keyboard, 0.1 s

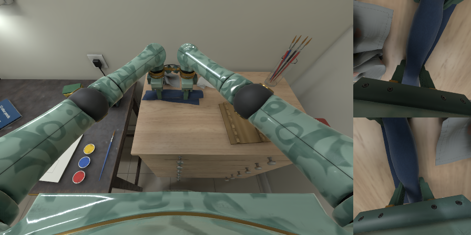R 46 502 453, 0 100 -3, 1 3 100, 35. L -84 501 456, 0 100 -1, -1 -1 -100, 33. Base. Head 0 58. Camera 1339, 0 85 53, 100 0 0

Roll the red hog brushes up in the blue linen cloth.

R> d1 r1 i2 x2 L> r1 i2 x2
